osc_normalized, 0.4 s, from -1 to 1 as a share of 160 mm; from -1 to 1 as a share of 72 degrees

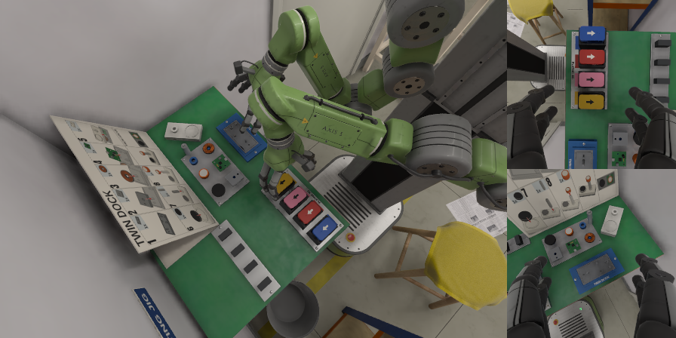R 352 -401 178, 52 -19 -83, -43 -90 -6, 126, tips 18 -74 147, 18 74 147, -18 74 147, -18 -74 147. L 385 -172 151, 0 31 -95, 100 0 0, 110, tips 18 63 146, 18 -63 146, -18 -63 146, -18 63 147. Base. Camera 591 -45 798, -22 -29 -93, -76 64 -3

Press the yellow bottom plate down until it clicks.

done
